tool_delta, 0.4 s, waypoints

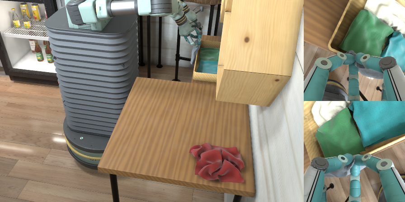R 242 746 1447, 56 83 -3, -79 52 -32, 0, tips 0 -11 145, 5 4 143, -6 5 143. L 263 745 1551, 53 83 -19, 59 -52 -61, 1, tips 0 10 145, 6 -5 144, -6 -5 144. Base. Camera 846, 0 62 79, 100 0 0

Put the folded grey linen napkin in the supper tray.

R536444573498499500499t500509495i491494493m509493494 L538556572502498499499t500490495i490507494m509507494 B500500500
